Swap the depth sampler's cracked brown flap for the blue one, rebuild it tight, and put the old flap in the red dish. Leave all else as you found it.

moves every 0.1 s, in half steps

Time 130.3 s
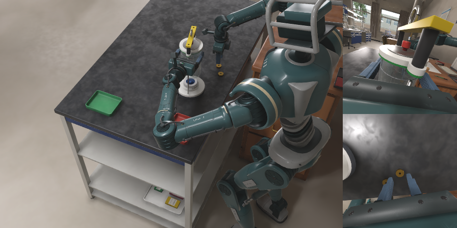C549 R547841630499600500533500595036e619767642 L513797596543499590590499457089e486787472

L500500500
hold
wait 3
R500506500 L500500500
R500514500 L500502500
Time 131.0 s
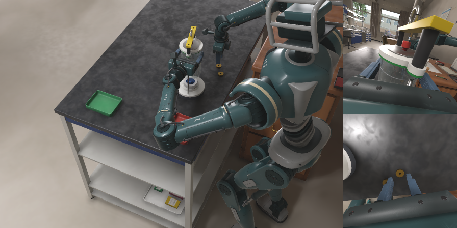C549 R547842630499600500533500594036e619767642 L513797596543499590590499457089e486787472

R500526500 L500506500
R500534500 L500508500
R500534500 L499510498
R500530500 L499512498
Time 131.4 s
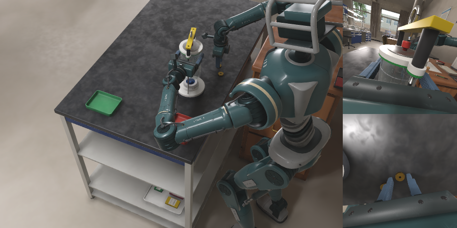C549 R546848630500600500533500595036e618771642 L513799596543499590590499457089e486788472

R500524500 L502516499
R501518502 L503518500
R500510500 L500520500
R500504500500500500480 L500524500
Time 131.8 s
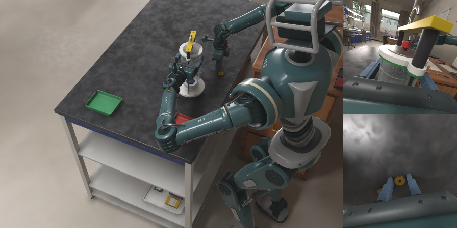C549 R546853631500600500533500595036e617773642 L513804596543499590590499457089e487791472

L500526500
L500528500
L500528500
L500526500
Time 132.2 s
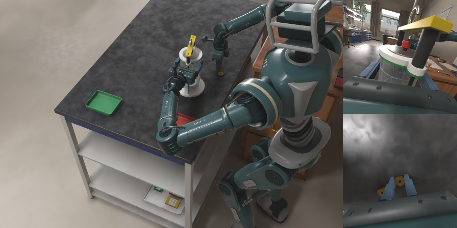C549 R547853631500600500533500595024e617773642 L513810596543499590590499457089e488795473

L500524500
R500500500500500500490 L500522500
L502518499
L500514500
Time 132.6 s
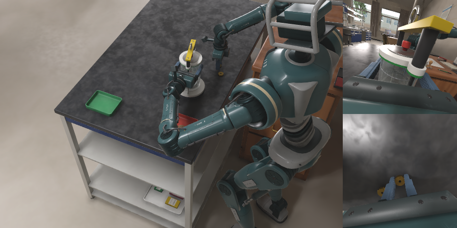C549 R546853631500600500533500595024e617773641 L513815596543499590590499457089e490798473

L500514500
L500512500
L501506502
hold
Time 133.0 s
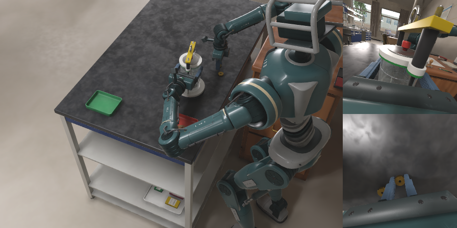C549 R546853631500600500533500595024e617773641 L513818596543499590590499457089e490800473

hold
R499492498
R499480498500498500500
R500464500500494500500
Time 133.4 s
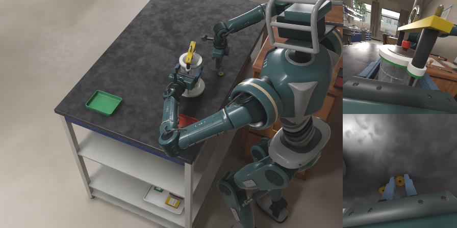C549 R546850630500600500531500595024e617772642 L513818596543499590590499457089e490800473

R501448502500486500500
R501428502499464498500e509460505
R500410500499442498500e510452502
R497398500500428500500e508454501
